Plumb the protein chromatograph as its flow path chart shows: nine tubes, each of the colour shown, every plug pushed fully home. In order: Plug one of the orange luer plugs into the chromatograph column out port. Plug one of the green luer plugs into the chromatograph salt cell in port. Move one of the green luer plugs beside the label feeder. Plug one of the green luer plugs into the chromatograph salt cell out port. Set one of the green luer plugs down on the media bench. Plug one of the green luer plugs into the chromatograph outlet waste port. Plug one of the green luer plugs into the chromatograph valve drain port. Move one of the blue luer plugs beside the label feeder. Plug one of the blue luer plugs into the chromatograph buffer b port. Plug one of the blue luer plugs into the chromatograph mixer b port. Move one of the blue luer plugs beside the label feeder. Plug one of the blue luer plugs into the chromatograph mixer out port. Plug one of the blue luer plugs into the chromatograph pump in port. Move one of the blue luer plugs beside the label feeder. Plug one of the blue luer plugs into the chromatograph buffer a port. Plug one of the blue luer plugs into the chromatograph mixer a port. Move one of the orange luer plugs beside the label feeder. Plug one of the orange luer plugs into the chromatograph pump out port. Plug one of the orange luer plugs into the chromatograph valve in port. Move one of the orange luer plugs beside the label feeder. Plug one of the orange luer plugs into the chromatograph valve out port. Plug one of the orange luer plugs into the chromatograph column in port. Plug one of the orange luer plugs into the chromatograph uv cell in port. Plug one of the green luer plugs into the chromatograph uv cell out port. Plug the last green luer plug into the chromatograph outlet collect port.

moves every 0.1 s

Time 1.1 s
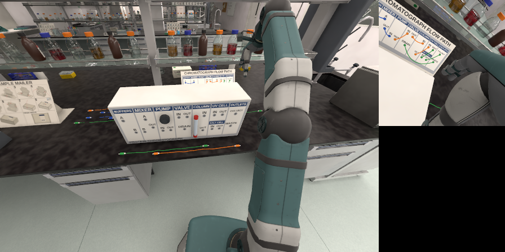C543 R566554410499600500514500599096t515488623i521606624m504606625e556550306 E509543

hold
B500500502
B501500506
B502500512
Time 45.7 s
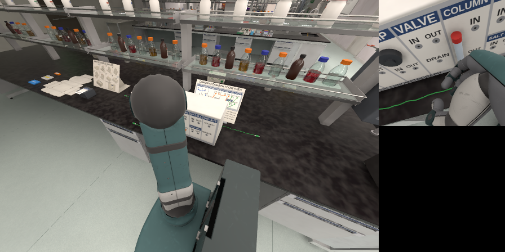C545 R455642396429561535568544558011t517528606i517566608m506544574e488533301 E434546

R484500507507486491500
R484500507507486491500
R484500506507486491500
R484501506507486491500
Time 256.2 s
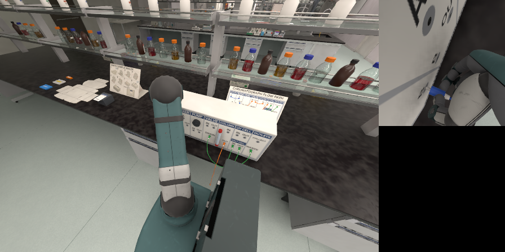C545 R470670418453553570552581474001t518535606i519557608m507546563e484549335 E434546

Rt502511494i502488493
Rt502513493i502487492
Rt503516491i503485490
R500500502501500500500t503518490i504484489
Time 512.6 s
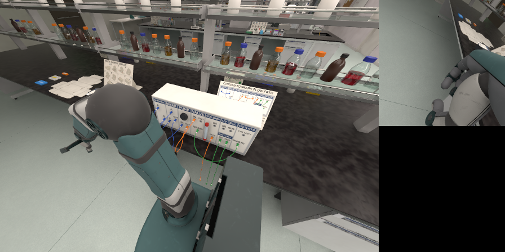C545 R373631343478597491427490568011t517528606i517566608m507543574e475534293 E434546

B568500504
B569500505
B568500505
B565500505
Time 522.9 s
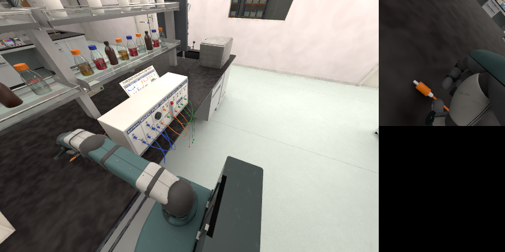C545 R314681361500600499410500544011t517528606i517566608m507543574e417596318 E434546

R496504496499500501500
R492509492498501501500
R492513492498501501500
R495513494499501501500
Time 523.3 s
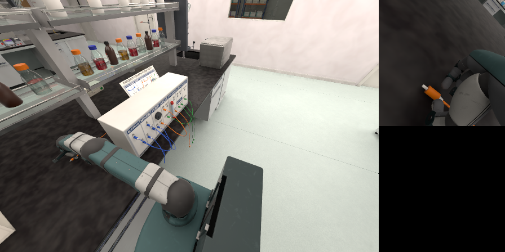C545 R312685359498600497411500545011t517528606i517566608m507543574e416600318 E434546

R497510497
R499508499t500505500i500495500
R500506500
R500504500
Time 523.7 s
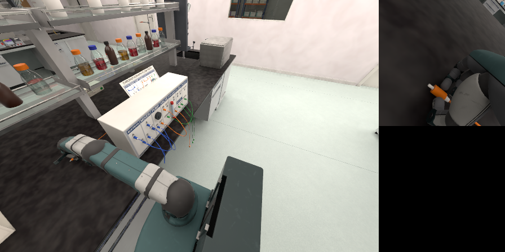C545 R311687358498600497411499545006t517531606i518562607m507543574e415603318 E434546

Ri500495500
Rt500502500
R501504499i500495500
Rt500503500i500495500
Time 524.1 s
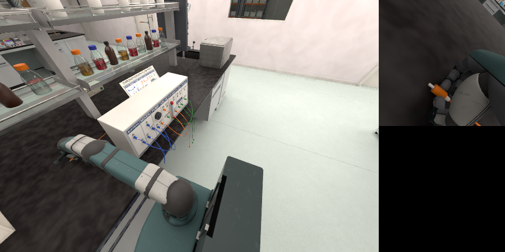C545 R311687358497600497411499545002t517533606i518559608m507543574e415603317 E434546

Rt500500499i500499499
Rt501504497i501495497m500501498
R501501500t502508495i502492495m500500497
R501495500t502509496i502491496m500500497
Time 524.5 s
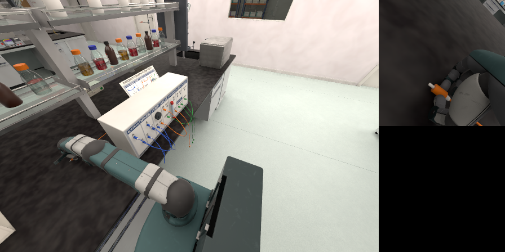C545 R311687358498600497411500545001t518535605i519557606m507543571e415603317 E434546

R501490500t501509496m500500497
R501486500i501491496m500500497
R500484500t501509496m500500497
R500484500t501509496m500500497
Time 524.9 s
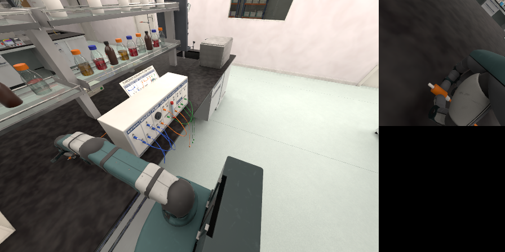C545 R311682358498600497411500545000t518535605i519557607m507543568e415599317 E434546

R500489501
Rm500500497
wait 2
Rm500501498
hold
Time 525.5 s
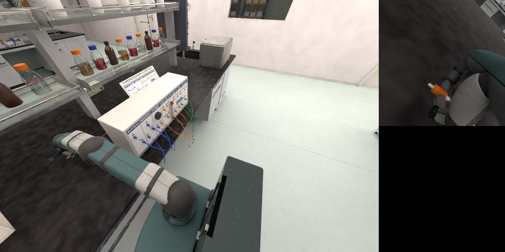C545 R311679359498600497411500545000t518535605i519557607m507544564e416597317 E434546

R500500498
hold
hold
hold
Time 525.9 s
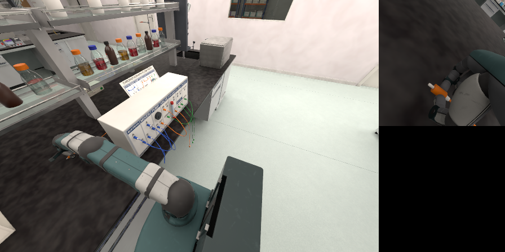C545 R311680358498600497411500545001t518535605i519557607m507544563e416597317 E434546

hold
R501494500500500501500t502514492i503486492
R502489501t502516491i503485491
R502483502501501502500t502517491i503484491
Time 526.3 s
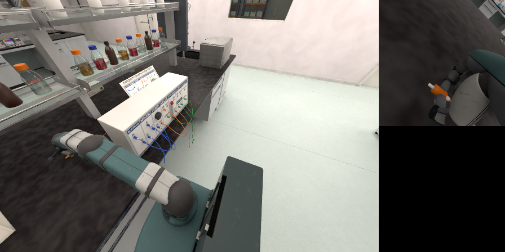C545 R312677358497600497411499545000t518535605i519556607m507544563e416595317 E434546

R502481502501501503500i503484490m500501500
R502479501501500503500i503484490
R503479501502500503500t503517491
R503476502502500504500
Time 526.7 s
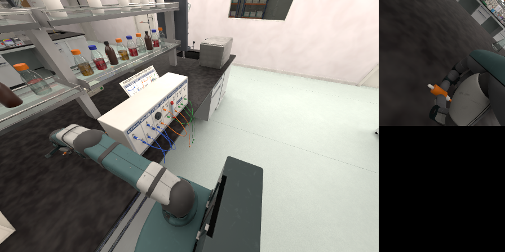C545 R312668359492600499411493546000t517536605i519556607m507545563e419587316 E434546

R504471502502501505500
R505466502502501505500
R505462502502500505500
R504460502503500506500
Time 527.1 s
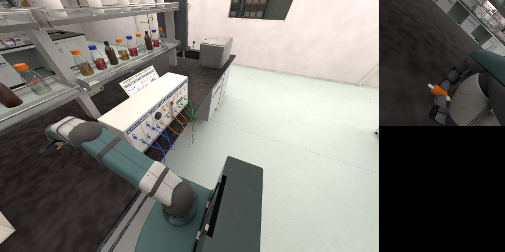C545 R314653360484599503413484546000t517536605i519557607m507545563e424576315 E434546

R504460502503500506500
R505459501503501506500
R504459501502501506500
R504460501502500505500
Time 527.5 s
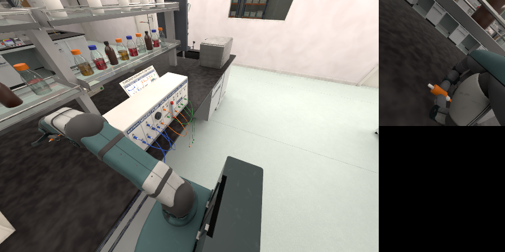C545 R315635361475596507415474546000t517536605i519557607m507545563e430565312 E434546

R504460500503500505500
R503460499503500505500
R503459498502500505500
R503460498502500505500
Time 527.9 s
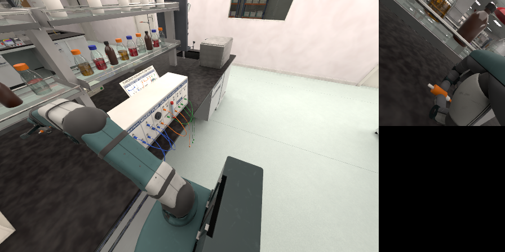C545 R316618360467594510417466545000t517536605i519557607m507545563e436558310 E434546

R502460497503500505500
R502459497503500505500
R502459496502500505500
R502460496502500505500
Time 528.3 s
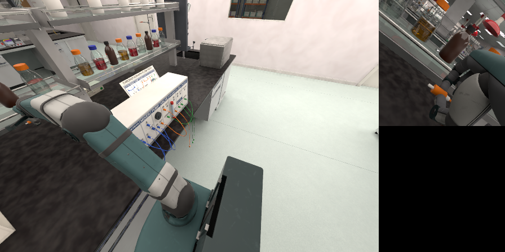C545 R317600359460591513420458543000t517536605i519557607m507545563e441552307 E434546

R502460496502499505500
R501459495503499505500
R502459495502499505500
R504461494502499504500
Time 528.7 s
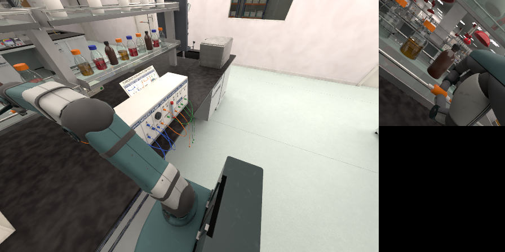C545 R318583357454587516423451541000t517536605i519557607m507545563e446548304 E434546

R506462494502499503500
R511466493502499502500
R516471492
R519475491501499499500
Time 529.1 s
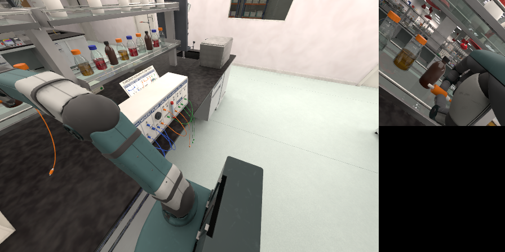C545 R323569354451586518424448539000t517536605i519557607m507545563e452543301 E434546

R520479492502499498500
R522481492502499498500
R525482491501499497500
R529485490500499495500
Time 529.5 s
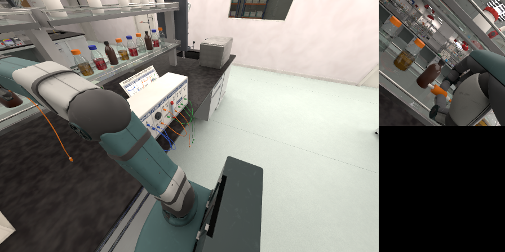C545 R333561350454587519421450537000t517536605i519557607m507545563e460539298 E434546

R532490490500499494500
R535495490501499493500
R538498489500499492500
R538500489500499491500
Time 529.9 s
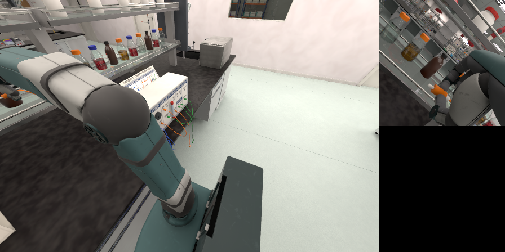C545 R349559346463591520416458535000t517536605i519557607m507545563e472534293 E434546

R538501489500499491500
R538501490500499491500
R539501490499499491500t504516492i504483489
R539501490499499491500
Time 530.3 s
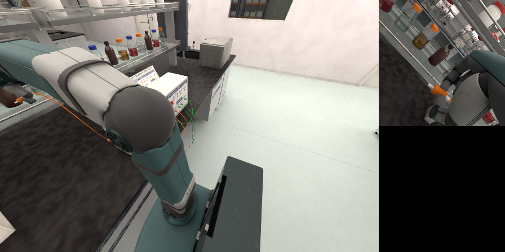C545 R366560341474595519411469534000t518536605i519556607m507545563e484532288 E434546

R538501490499499491500
R537501490499499491500
R534501490499499492500
R528501492499499493500
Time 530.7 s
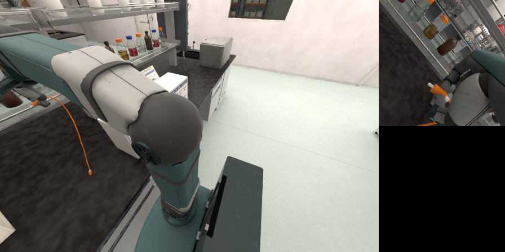C545 R381561337484597518408479533000t519535606i519556607m507545563e494531283 E434546

R523501494500499494500
R519501495500499495500
R519501495499500495500
R518500495499500496500
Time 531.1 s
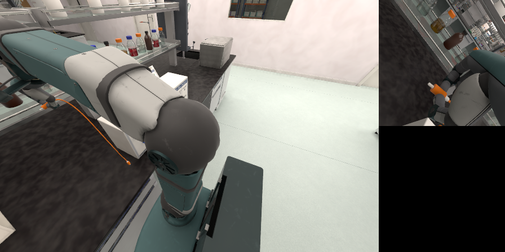C545 R390561334491598517406486532000t519535606i519556607m507545563e499532280 E434546

R516501496499499496500
R511500497
R505502498
R501513498
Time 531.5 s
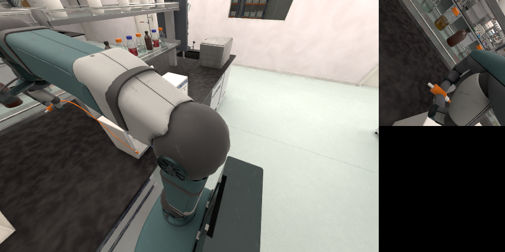C545 R394562333493598517406488531000t519535606i519556607m507545563e502532278 E434546

R499525497
R498535496499500500500
R497542494498500500500
R496545492498500501500
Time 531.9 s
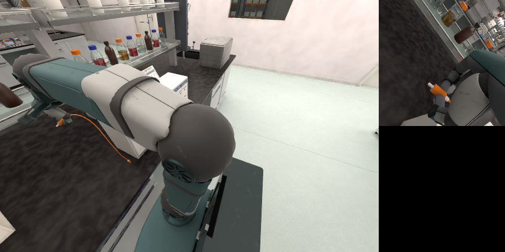C545 R393578331493599515406489531000t519535606i519556607m507545563e504532278 E434546

R496542491498500501500
R498526493
R499509497
hold
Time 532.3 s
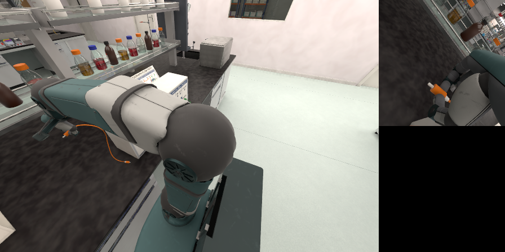C545 R392587329493599514406489532000t519535606i519556607m507545563e504532278 E434546

hold
Rt501517491i504483488
hold
R499501498499500501500
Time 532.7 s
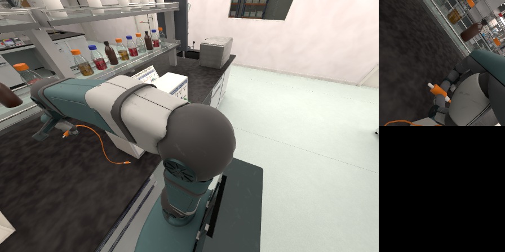C545 R392587329492599514406488532000t518535606i519556607m507545563e504532278 E434546

R494510488496501502500
R488521475493502503500
R484525468491502503500
R483525465490502503500
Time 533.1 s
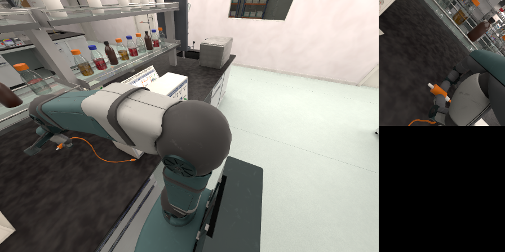C545 R387596318489599503407489535000t518535606i519556607m507545563e503532279 E434546

R483525464490502503500
R483525464489502503500
R482525463489502503500
R482525463489502502500
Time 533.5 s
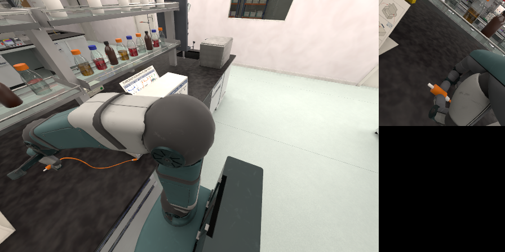C545 R379606303485598489409491540000t518535606i519556607m507545563e498531282 E434546

R483525463490502502500
R483526464490502502500
R484527464491501502500
R483528464491501502500
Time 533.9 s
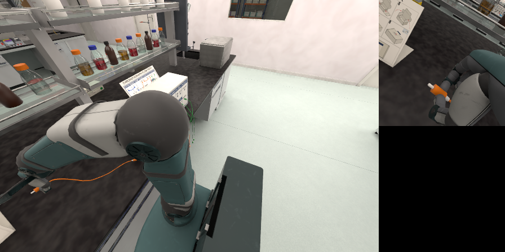C545 R373617288483596476410495543000t518535606i519556607m507545563e489531284 E434546

R484529465491501502500
R484529466492501502500
R485530466493500503500
R485531466493500503500
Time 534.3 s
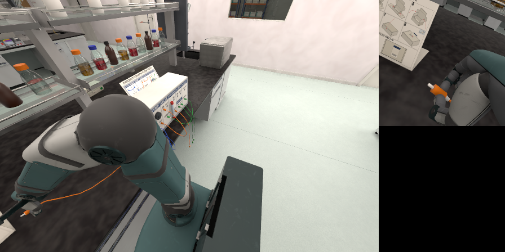C545 R366630273480592465410497544000t518535606i519556607m507545563e477533284 E434546

R485531467493500502500
R485531467493500502500
R486532468494499503500
R486532468494499503500
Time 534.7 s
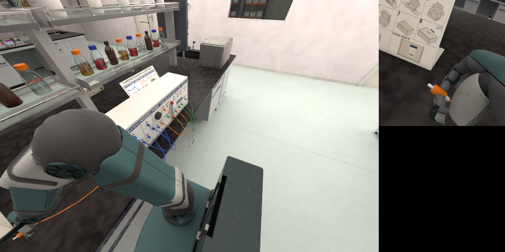C545 R360644260478588457410499543000t518535606i519556607m507545563e462537281 E434546

R486533469494499503500
R486533469494499503500
R487534470495499502500
R486533470495499502500
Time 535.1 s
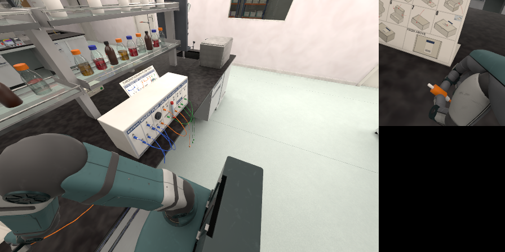C545 R354658247477583450409500542000t518535606i519556607m507545563e447544275 E434546

R486534470495499503500
R486534470494499503500
R487534471495499502500
R487534472496498502500
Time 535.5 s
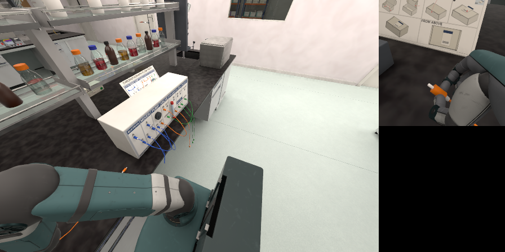C545 R348672234475579443408500540000t518535606i519556607m507545563e434556268 E434546

R488534474497498502500
R489533476498498501500
R491527481499498500500
R493520486t502513494i503486490
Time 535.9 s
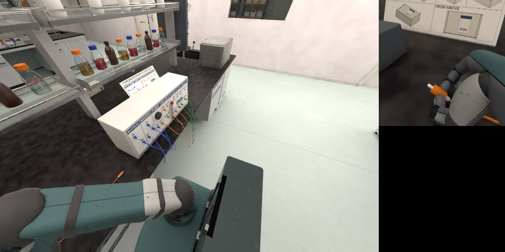C545 R344685224477577441407500537000t517535606i519556607m507545563e425569261 E434546

R496511493500499501500t500505498i501494497
Rt500499500i500501500
Rt500497500i499503500
Rt500496500i499505500
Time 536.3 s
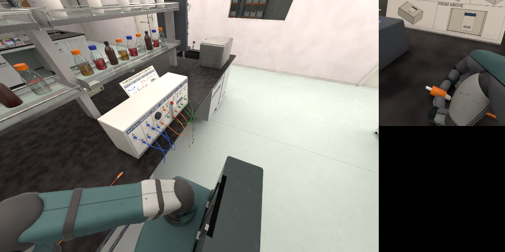C545 R343687223477577441407500536004t518533606i518559608m507545563e423571260 E434546

Rt500493500i499508500m500499504
Rt500492501i499509500m500499506
Rt499493501i499508500m500500506
Rm500500506
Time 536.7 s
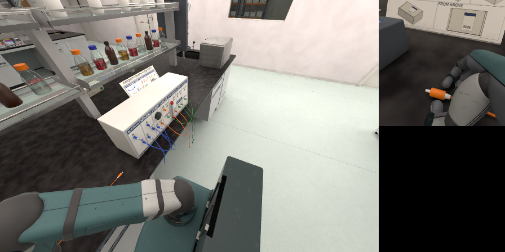C545 R343687223476577440407500536015t518526606i517567607m507544568e423571260 E434546

Rt499500500i500499500m500499506
Rt500505499i501495499m500499503
Rt500508498i501492498m500500498
R500500500t501510497i502491497m500500497
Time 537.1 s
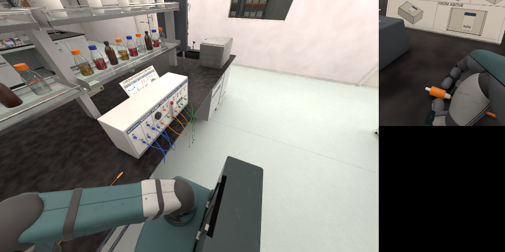C545 R343687223477577440407500536008t517530605i518563606m507544571e423571260 E434546

R500495500m500500497
R500489500t500497502i499504502m500500502
R502489504t499494502i498507503m499500504
R505492509501501499500t499494502
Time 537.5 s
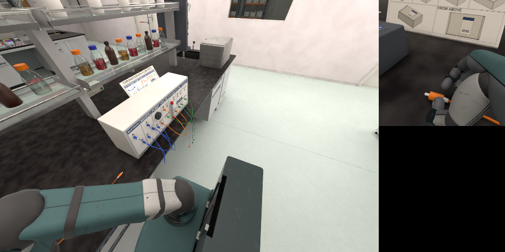C545 R344683224476577441407500537009t517530606i518565608m506544573e425569261 E434546

R506494512502501499500m500500502
R505494513502500499500
R505495513502500499500
R505495512502500499500i500499500
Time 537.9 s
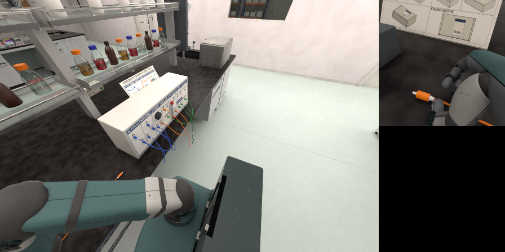C545 R346681230477579443407500537012t517528606i517566608m506544574e427565263 E434546

R504496508
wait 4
R500500500500500500500
hold
R500500501
hold
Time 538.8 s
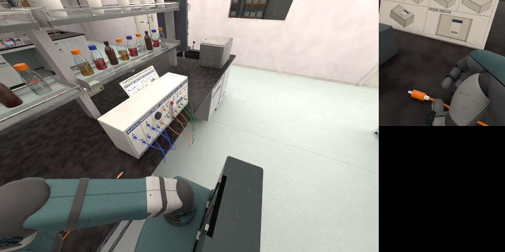C545 R347680231477580444407500538011t517528606i517565608m507544574e428564264 E434546

hold
hold
R495505491500499500500
R490510483500497500500
R490514481
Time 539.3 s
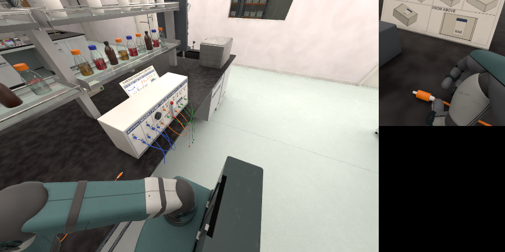C545 R345682229478580444407500536011t517528606i517565608m507544574e426566263 E434546

R492514484500498500500
R496510491
R498507497t501505500i501495500
R500505500500500500500
